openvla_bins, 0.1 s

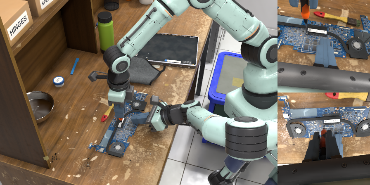R -62 65 1125, 1 72 69, 18 -68 71, 15. L -10 97 1193, -81 15 57, 35 -66 67, 0. Camera 925, -1 -71 -70

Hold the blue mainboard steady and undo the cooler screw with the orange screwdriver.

128 128 128 128 158 157 1 128 128 128 128 128 128 0
